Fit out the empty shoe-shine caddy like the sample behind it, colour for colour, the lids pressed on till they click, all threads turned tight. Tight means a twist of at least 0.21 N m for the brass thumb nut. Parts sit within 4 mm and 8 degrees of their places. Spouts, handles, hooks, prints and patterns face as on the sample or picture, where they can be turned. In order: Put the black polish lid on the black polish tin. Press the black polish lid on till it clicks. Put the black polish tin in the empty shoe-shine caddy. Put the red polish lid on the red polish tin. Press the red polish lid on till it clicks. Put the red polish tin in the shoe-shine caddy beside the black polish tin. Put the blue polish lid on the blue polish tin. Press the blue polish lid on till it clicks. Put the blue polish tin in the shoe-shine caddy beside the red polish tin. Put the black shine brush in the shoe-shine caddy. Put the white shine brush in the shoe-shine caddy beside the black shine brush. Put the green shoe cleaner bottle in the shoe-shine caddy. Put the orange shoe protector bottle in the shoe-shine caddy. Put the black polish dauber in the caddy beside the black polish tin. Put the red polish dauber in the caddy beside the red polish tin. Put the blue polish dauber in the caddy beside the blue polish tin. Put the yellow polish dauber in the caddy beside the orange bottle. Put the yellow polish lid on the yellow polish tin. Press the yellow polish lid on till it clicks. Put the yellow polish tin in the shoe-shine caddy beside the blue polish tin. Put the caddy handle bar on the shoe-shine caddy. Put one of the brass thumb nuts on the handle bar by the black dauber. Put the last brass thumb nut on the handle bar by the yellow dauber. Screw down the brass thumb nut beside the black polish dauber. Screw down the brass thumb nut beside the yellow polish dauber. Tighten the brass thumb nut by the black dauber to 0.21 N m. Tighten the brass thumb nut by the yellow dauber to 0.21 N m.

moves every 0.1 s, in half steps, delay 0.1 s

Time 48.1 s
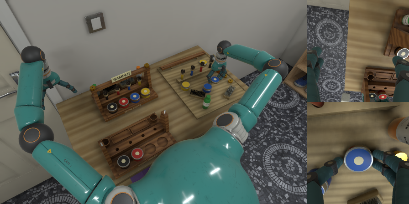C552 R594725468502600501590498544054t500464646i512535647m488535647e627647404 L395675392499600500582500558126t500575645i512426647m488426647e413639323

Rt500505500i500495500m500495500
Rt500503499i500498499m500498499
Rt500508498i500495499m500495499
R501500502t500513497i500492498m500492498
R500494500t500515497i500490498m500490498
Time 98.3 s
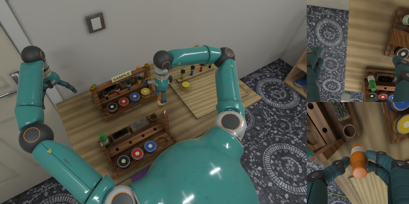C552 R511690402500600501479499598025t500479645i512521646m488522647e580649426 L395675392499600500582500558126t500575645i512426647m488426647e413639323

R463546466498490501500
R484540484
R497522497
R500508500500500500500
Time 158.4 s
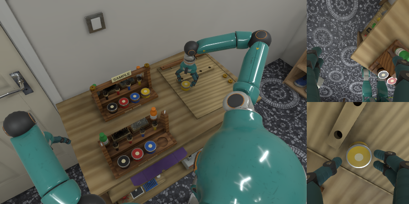C552 R549715453500600500591500459059t500461645i512537647m488537647e620638441 L412675321499600500541500591126t500575645i512426647m488426647e463639271

R500512500
R500514500
R500514500
R500510500
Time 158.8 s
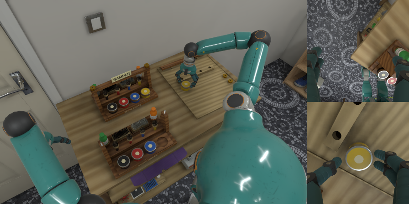C552 R549718453501600500591500459060t500461645i512538647m488538647e619638442 L412675321499600500541500591126t500575645i512426647m488426647e463639271

hold
hold
hold
R500502500t500505500i500495500m500495500
R500504500
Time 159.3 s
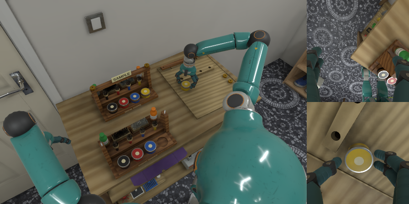C552 R549719453500600500591500459060t500461645i512538647m488538647e619639442 L412675321499600500541500591126t500575645i512426647m488426647e463639271

Rt500505500i500495500m500495500
Rt500505500i500495500m500495500
Rt500505500i500494500m500495500
Rt500502500i500498500m500498500
Rt500507499i500495499m500495499
Rt500512497i500491498m500491498
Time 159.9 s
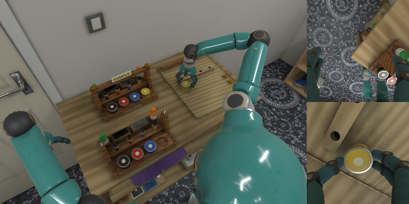C552 R549720453500600500591500459049t500466646i512533647m488533647e619639442 L412675321499600500541500591126t500575645i512426647m488426647e463639271

R500498500t500514497i500490498m500490498
R499492498t500515496i500488497m500489498
R497478490
R491466477
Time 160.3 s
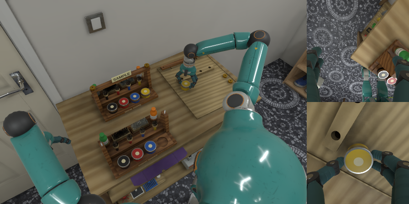C552 R548718452501600500591500459047t500468645i512532647m488532646e619639442 L412675321499600500541500591126t500575645i512426647m488426647e463639271

R481452453
R470440431
R463434413498502501500
R461436404
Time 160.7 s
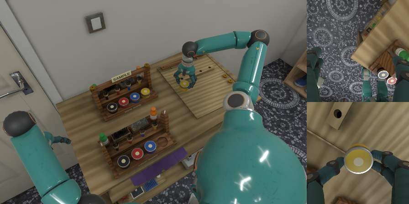C552 R544707441500600501591500459047t500468645i512532647m488532646e618638442 L412675321499600500541500591126t500575645i512426647m488426647e463639271

R461436402500504500500
R460436400
R460436400497504500500e407518526
R460436400
